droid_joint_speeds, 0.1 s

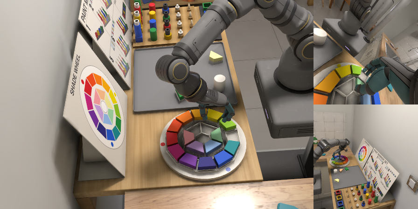R joints -1 37 41 79 2 98 -134, 361 226 81, 0 0 -100, -100 7 0, 38, tips 13 14 104, 18 64 105, 3 65 105. Torso joints 538. Base. Camera 468 880 865, 5 -67 -74, -100 2 -8

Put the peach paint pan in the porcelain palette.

[0.78, -0.51, -0.16, 0.61, 0.36, -0.21, -0.08, 0.53, 0.000, 0.000, 0.000, 0.000, 0.000, 0.000, 0.000, 0.000, 0.000, 0.000, 0.000, 0.000, 0.00]
